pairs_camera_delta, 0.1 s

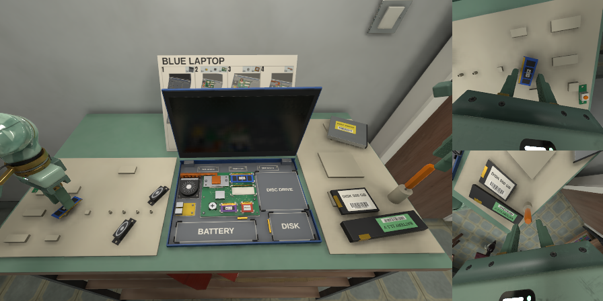R 468 18 429, 1 68 73, 54 -62 57, 34. L -426 132 516, 1 79 61, -93 -21 30, 38. Base. Head -1 47. Camera 508, 0 -68 -73

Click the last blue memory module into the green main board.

R: position x=+0 y=+0 z=+0 | L: position x=+0 y=+1 z=+1 rotation rx=+0.2 ry=-0.2 rz=+0.2 | base forward=+0 left=+0 turn_left=+0.0 | head pan=-0.1 tilt=+0.1
